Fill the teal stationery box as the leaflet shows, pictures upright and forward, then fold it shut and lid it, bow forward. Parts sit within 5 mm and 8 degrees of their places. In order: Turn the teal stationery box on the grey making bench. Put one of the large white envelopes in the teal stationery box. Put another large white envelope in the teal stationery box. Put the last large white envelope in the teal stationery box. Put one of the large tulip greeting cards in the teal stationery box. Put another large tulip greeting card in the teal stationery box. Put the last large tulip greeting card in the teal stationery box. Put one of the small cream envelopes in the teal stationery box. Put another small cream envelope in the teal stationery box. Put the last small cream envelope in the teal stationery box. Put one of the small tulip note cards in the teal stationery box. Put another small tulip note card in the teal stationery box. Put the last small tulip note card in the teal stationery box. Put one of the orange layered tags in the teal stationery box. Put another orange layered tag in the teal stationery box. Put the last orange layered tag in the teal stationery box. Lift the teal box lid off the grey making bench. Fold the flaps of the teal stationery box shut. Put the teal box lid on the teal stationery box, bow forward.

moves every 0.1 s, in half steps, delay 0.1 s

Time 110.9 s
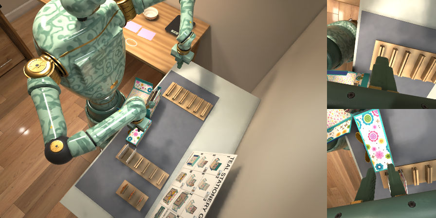C563 R481729335496600503583505445023e422668294 L537723430500600500583500445000e532652501

R476516401498500500504
R478516405
R481514419
R486510439
R491506464
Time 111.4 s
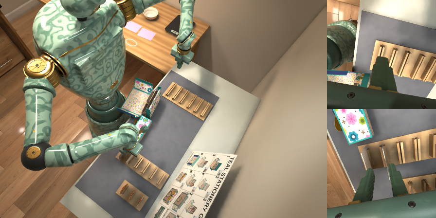C563 R476734312496600503583505445027e408668290 L537723430500600500583500445000e532652501

R495502484
hold
R500498500
hold
R500500500
R500508502
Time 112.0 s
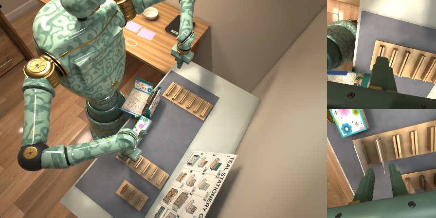C563 R475734309496600502583504445027e407668290 L537723430500600500583500445000e532652501

R498518502500502500497
R498532502
R498540502500500500496
R498534500
R498524500
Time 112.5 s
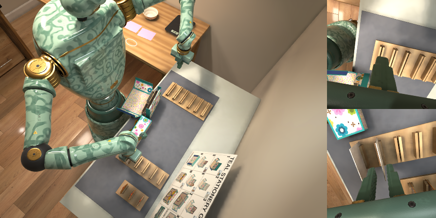C563 R475742310496600502583505444019e408672290 L537723430500600500583500445000e532652501

R498512500
hold
hold
R500498502500500498480
Re500490498
